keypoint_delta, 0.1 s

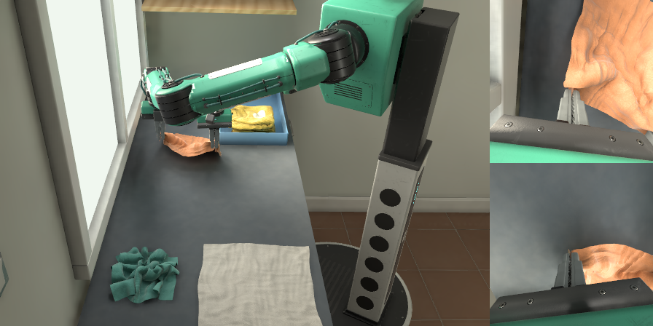R -71 876 1426, 1 100 0, -99 1 -10, 2. L -256 873 1468, 1 100 -2, 99 0 11, 2. Base. Camera 1782, 2 55 83, 100 -3 0

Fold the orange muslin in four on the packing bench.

R499500495496501502505501502 L499500495505500502496501501 B471542544
